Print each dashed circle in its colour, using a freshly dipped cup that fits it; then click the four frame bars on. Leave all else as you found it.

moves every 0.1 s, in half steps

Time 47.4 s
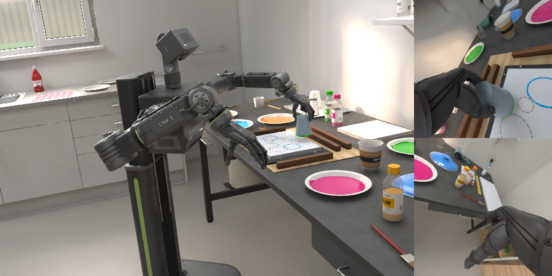C517 R518595511500600500595500469081t513490603i518589604m503590605r489590602l476588586e429584528 L595624714500600500408500539050t513488605i520424607m506426605r492465547l482465542e519583770

B482480542
B487486529
B493493514
hold
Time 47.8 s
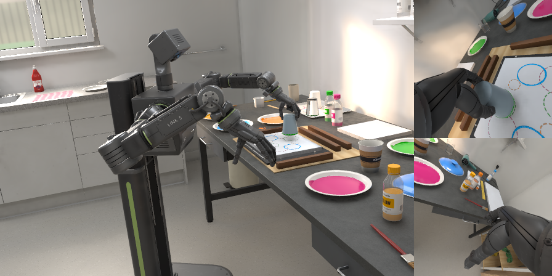C517 R522595513500600500597500476081t513490603i518589604m503590605r489590602l476588586e433584522 L584624722500600500405500532050t513488605i520424607m506426605r492465547l482465542e500583772

hold
hold
hold
hold
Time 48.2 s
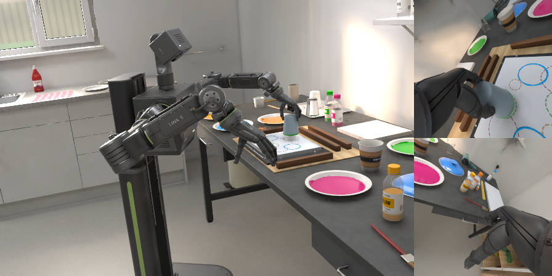C517 R523595513500600500597500476081t513490603i518589604m503590605r489590602l476588586e433584522 L585625722500600500405500532050t513488605i520424607m506426605r492465547l482465542e501583772

Lt499485497i499502500r499499500
hold
hold
L503510501501500502500
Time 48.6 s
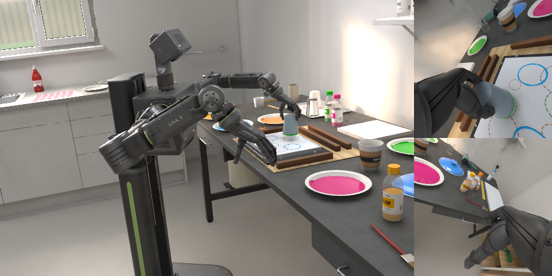C517 R523595513500600500597500476081t513490603i518589604m503590605r489590602l476588586e433584522 L585625722500600500405500532050t512488604i519424607m506426605r491464547l482465542e500583772

L503520503
L503526503
L501526504
L501520502
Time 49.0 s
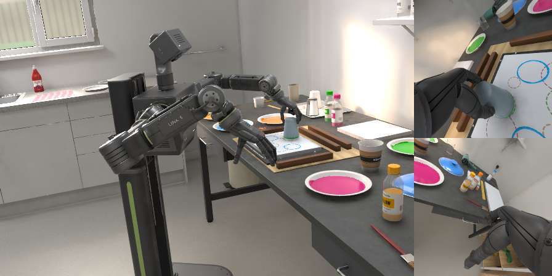C517 R523595513500600500597500476081t513490603i518589604m503590605r489590602l476588586e433584522 L585629722499600500405499532050t512488604i519424607m506426605r491464547l482465542e501583772

L498518501
L498512501
L498510501
hold
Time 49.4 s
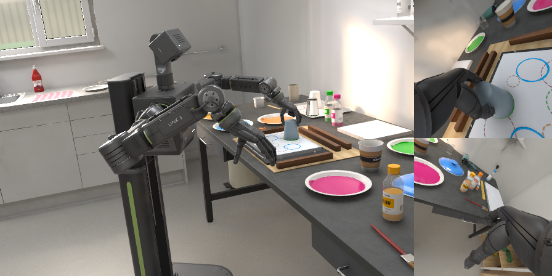C517 R523595513500600500597500476081t513490603i518589604m503590605r489590602l476588586e433584522 L585631722500600500405499532050t512488604i519424607m505426605r491464547l482465542e501584772

L498504501
L498498501
L498492501
L501480502501498502500
